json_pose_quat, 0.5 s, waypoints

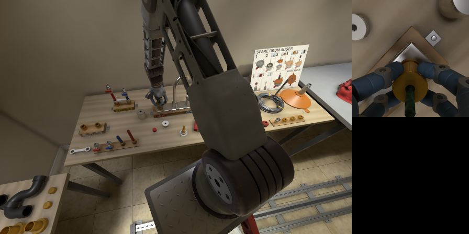R 755 -15 91, 0 -1 -100, 88 48 0, 14, tips 20 -15 144, 18 16 145, -18 16 145, -18 -17 145. Base. Head -28 54. Camera 199 156 721, 53 -27 -81, -46 -89 0
{"arm": {"position": [0.755, -0.015, 0.091], "rotation": [0.003, 0.510, 0.860, -0.002], "gripper": 0.014, "thumb": [0.020, -0.015, 0.144], "index": [0.018, 0.016, 0.145], "middle": [-0.018, 0.016, 0.145], "ring": [-0.018, -0.017, 0.145]}, "base": [0.000, 0.000, 0.000], "head": [-0.481, 0.936]}

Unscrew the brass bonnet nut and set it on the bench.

{"arm": {"position": [0.755, -0.015, 0.093], "rotation": [-0.001, -0.043, 0.999, -0.001], "gripper": 0.000, "thumb": [0.018, 0.009, 0.132], "index": [0.019, -0.023, 0.120], "middle": [-0.017, -0.022, 0.121], "ring": [-0.017, 0.023, 0.120]}, "head": [-0.483, 0.936]}
